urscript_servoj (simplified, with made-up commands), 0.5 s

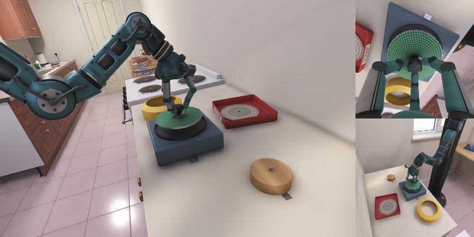R joints 27 26 96 -17 -85 -158, 496 -245 1033, 0 0 -100, -60 80 0, 34, tips 0 -25 152, 21 12 153, -22 13 152. Torso joints 813. Base. Camera 38 -553 1263, 74 51 -45, 50 -86 -15
servoj([0.4673, 0.4467, 1.6823, -0.2898, -1.4921, -2.7574])
rq_move(197)
set_thumb([0.000, -0.025, 0.152])
set_index([0.021, 0.012, 0.153])
set_middle([-0.022, 0.013, 0.152])
set_torso([0.813])
set_base([0.000, 0.000, 0.0000])

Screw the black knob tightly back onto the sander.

servoj([0.4608, 0.4510, 1.6764, -0.3263, -1.5053, -2.7080])
rq_move(227)
set_thumb([0.000, -0.015, 0.148])
set_index([0.007, 0.005, 0.146])
set_middle([-0.009, 0.005, 0.146])
set_base([0.000, 0.000, 0.0003])
